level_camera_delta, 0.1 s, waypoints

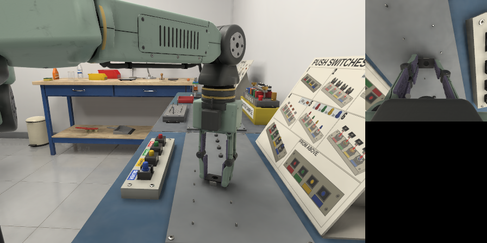R 66 218 439, -1 100 0, -90 -1 44, 37. Base. Camera 246, 0 25 97, 100 0 0

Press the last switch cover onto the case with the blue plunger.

R500499500500498499487 B500500500
